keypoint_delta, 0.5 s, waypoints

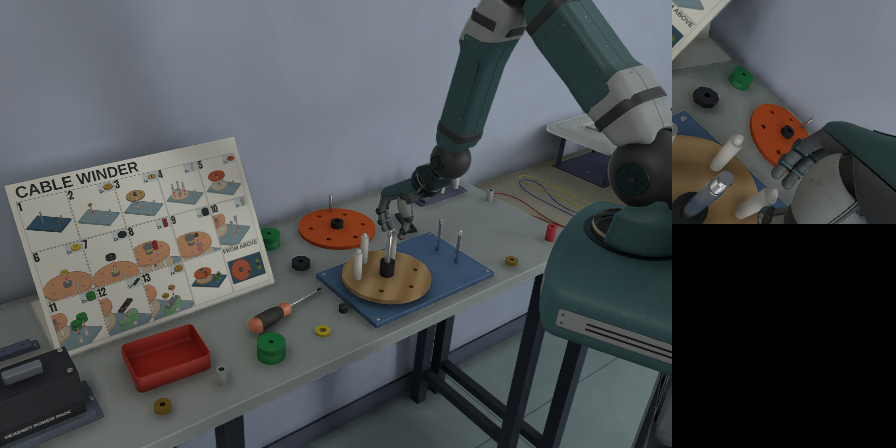R 149 689 1198, -1 100 2, -60 -2 80, 29, tips 15 25 124, 24 69 125, 6 69 125. Base. Camera 787, 2 49 87, 100 -3 0

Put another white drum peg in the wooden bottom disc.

R543470583494500494508501502t500500500i500500500m500500500
